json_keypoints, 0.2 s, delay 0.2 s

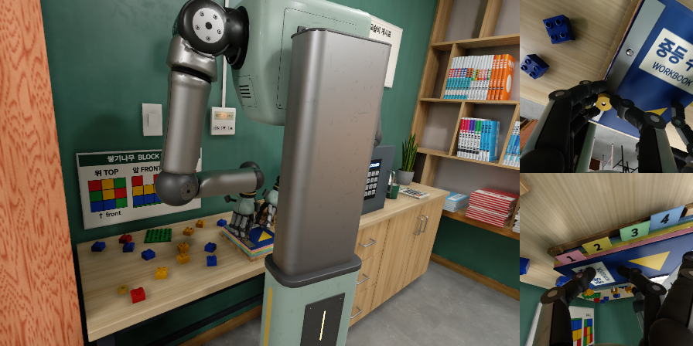R 323 -75 58, -3 52 -85, -100 4 6, 31, tips 0 -25 144, 23 103 129, 0 24 147, -23 103 129. L 247 28 63, -4 5 -100, 51 -86 -6, 16, tips 0 14 142, 23 -8 142, 0 -20 146, -23 -15 145. Base. Camera -562 388 534, 86 -43 -26, -43 -90 7
{"right": {"points": [326.0, -137.3, 160.1, 348.0, -75.9, 56.3, 297.3, -73.8, 59.2], "thumb": [0.0, -25.0, 144.3], "index": [23.0, 102.8, 128.8], "middle": [0.0, 23.6, 146.8], "ring": [-23.0, 102.8, 128.9]}, "left": {"points": [251.5, 22.4, 182.7, 256.2, 12.5, 61.8, 237.7, 43.9, 64.0], "thumb": [0.0, 14.0, 141.9], "index": [23.0, -8.0, 141.8], "middle": [0.0, -20.2, 145.8], "ring": [-23.0, -15.1, 144.7]}, "base": [0.0, 0.0, 0.000]}

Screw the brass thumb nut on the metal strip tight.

{"right": {"points": [325.4, -138.4, 156.2, 347.7, -77.7, 51.6, 294.1, -75.4, 55.3], "thumb": [0.0, -28.0, 145.2], "index": [23.0, 102.5, 129.3], "middle": [0.0, 23.5, 146.9]}, "left": {"points": [244.6, 19.1, 183.5, 241.6, 15.2, 63.2, 250.2, 33.6, 64.1], "thumb": [0.0, -9.0, 129.9], "index": [23.0, -3.0, 140.8], "middle": [0.0, -0.9, 139.8], "ring": [-23.0, -1.1, 139.7]}, "base": [-0.2, -0.2, 0.000]}
